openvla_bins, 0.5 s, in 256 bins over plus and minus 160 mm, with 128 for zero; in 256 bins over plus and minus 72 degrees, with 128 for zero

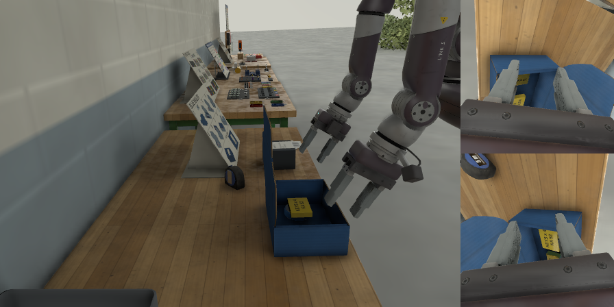R 237 -1 1045, -48 83 27, 87 47 13, 52. L 227 101 717, -46 82 34, -89 -41 -20, 52. Base. Camera 505, -4 -94 -34

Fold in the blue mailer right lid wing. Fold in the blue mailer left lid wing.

101 108 147 91 130 119 141 99 133 109 163 135 120 140 128 128 128
